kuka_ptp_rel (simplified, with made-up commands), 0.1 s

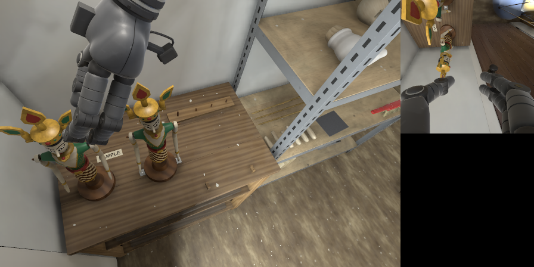R joints 108 33 -100 100 -50 30 -2, 779 55 494, -8 60 -79, -98 8 16, 55, tips 0 -39 177, 15 38 179, -15 38 178. Torso joints 768. Base. Camera 531 5 801, 41 -29 -87, -44 -89 9

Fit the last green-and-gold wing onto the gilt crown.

PTP_REL {A1 0.72, A2 1.65, A3 0.18, A4 3.38, A5 0.37, A6 -0.71, A7 1.79}
GRIP(54.6)
